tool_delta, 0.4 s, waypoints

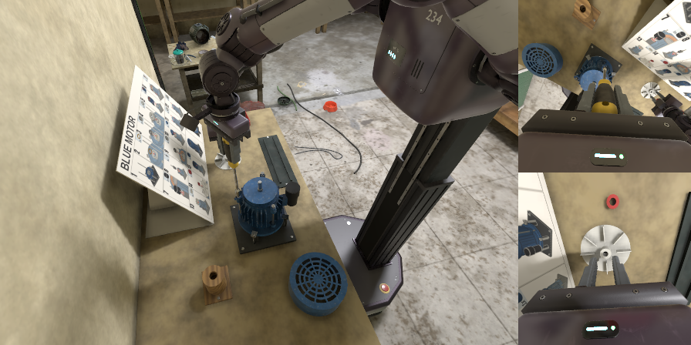R -158 757 796, 0 100 -1, 97 1 23, 26. L -84 461 469, 0 100 -1, -67 0 74, 32. Base. Camera 821, -2 75 66, 100 3 0

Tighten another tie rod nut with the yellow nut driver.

R500500500 L500499495500500450468 B500500500
